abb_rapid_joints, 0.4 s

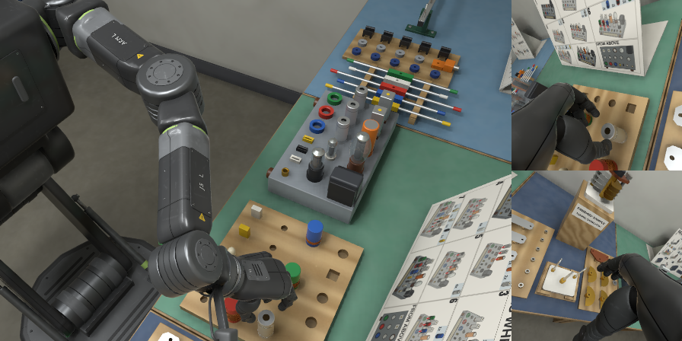R joints 113 75 -89 117 -104 85 -127, 444 -353 247, 0 0 -100, 98 -19 0, 96, tips 15 -12 123, 21 106 124, 4 106 125, -13 107 122, -28 104 102. L joints 92 -8 -97 43 59 -95 105, 620 3 93, 1 0 -100, -60 -80 0, 24, tips 15 -20 125, 15 -74 126, 6 -44 74, -10 -40 66, -21 -39 59. Torso joints 306. Base. Camera 773 -259 807, -35 54 -77, 84 54 -1
T_ROB_R: MoveAbsJ [113.3,74.6,-88.8,116.7,-104.5,84.6,-127.4], vmax, fine, tool0;
T_ROB_R: g_MoveTo 96.0;
T_ROB_R: Set_thumb [15.0,-12.0,123.1];
T_ROB_R: Set_index [21.1,105.6,124.2];
T_ROB_R: Set_middle [3.9,106.2,125.3];
T_ROB_R: Set_ring [-12.6,106.7,121.6];
T_ROB_R: Set_little [-28.2,104.4,102.2];
T_ROB_L: MoveAbsJ [92.0,-8.4,-96.7,43.4,59.0,-94.9,104.9], vmax, fine, tool0;
T_ROB_L: g_MoveTo 23.9;
T_ROB_L: Set_thumb [15.3,-19.8,124.7];
T_ROB_L: Set_index [15.1,-73.9,125.6];
T_ROB_L: Set_middle [6.1,-43.5,73.7];
T_ROB_L: Set_ring [-9.6,-40.5,65.7];
T_ROB_L: Set_little [-21.3,-39.0,59.2];
Set_torso [306.5];
Set_base [0.0,0.0,0.0];

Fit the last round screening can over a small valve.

T_ROB_L: MoveAbsJ [91.2,-8.3,-96.9,43.6,58.6,-94.5,105.4], vmax, fine, tool0;
T_ROB_L: g_MoveTo 24.0;
T_ROB_L: Set_thumb [15.4,-19.8,124.7];
T_ROB_L: Set_index [15.0,-73.6,125.6];
T_ROB_L: Set_middle [5.9,-43.9,73.9];
T_ROB_L: Set_ring [-9.7,-40.3,64.9];
T_ROB_L: Set_little [-21.5,-39.1,58.5];
